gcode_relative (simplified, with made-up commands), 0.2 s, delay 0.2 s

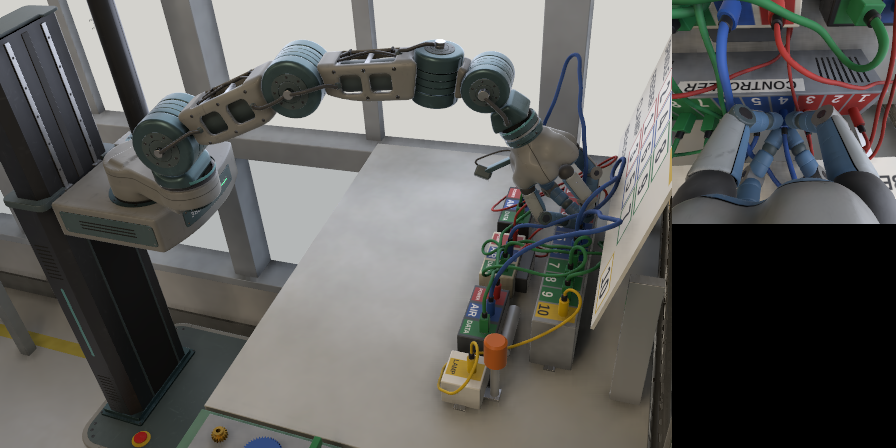R 889 18 974, 56 3 -83, 58 69 42, 6, tips 0 -15 155, 16 0 156, 0 10 153, -10 0 153. Base. Camera 938 -900 1634, -37 72 -59, 92 38 -12

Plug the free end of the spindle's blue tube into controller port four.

G91 G1 X0.7 Y0.0 Z1.3 A0.0 B0.0 C0.0 S0.0
